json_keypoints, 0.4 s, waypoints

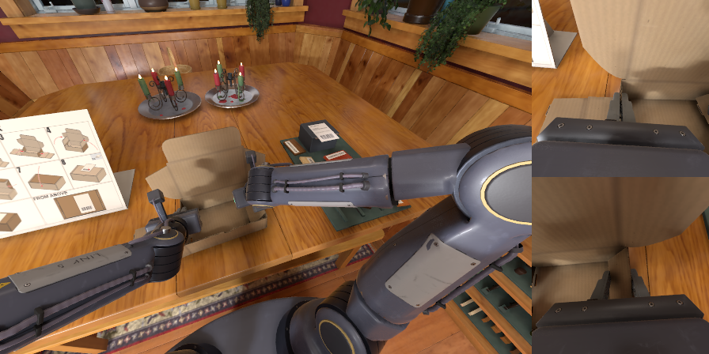R 417 -91 822, 57 3 -82, 7 -100 1, 35. L 419 109 827, 81 1 -58, 1 -100 0, 2. Base. Head -17 46. Camera 47 -24 1298, 66 -20 -72, -29 -96 0
{"right": {"points": [349.2, -93.6, 920.9, 415.2, -63.0, 821.6, 418.9, -118.0, 822.4]}, "left": {"points": [320.8, 108.2, 897.0, 418.7, 97.8, 827.4, 418.5, 119.8, 827.4]}, "base": [0.0, 0.0, 0.000], "head": [-0.298, 0.804]}

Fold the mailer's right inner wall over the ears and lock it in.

{"right": {"points": [351.8, -95.2, 910.4, 417.9, -71.1, 810.8, 420.8, -114.5, 811.7]}, "left": {"points": [323.0, 107.1, 893.4, 419.8, 96.9, 822.4, 419.8, 116.9, 822.4]}, "base": [0.0, 0.1, 0.000], "head": [-0.295, 0.804]}
